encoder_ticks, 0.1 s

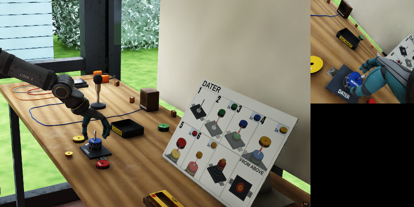R joints 65 10 27 105 12 31 -26, 445 -272 861, 0 0 -100, 93 -38 0, 50, tips 13 8 104, 20 71 105, 5 71 106. Torso joints 370. Base. Camera -382 -1380 1459, 67 67 -33, 71 -70 4
2788,2163,2350,3240,2183,2404,1748,50,13,8,104,20,71,105,5,71,106,370,0,0,2048

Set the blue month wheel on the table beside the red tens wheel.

2786,2178,2349,3260,2184,2371,1742,42,13,13,104,20,66,105,5,66,106,370,0,0,2048
